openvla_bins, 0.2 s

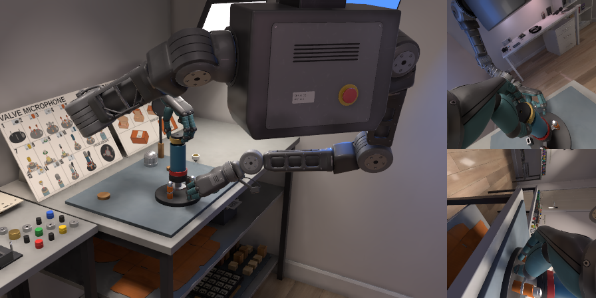R -96 149 1530, -60 37 71, -68 23 -70, 5, tips 14 32 125, 15 60 126, 6 44 74, -10 40 66. L -141 -38 1506, -5 95 32, -88 -19 44, 41, tips 15 -17 124, 24 -73 126, 6 -73 125, -10 -43 56. Base. Camera 738, 3 -93 -37

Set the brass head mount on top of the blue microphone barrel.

128 128 128 128 128 128 14 128 128 128 129 128 127 128 128 128 128 128 128 129 127 129 134 129 127 70 128 128 128 128 128 128 128 128 128 128 128 128 128 128 128
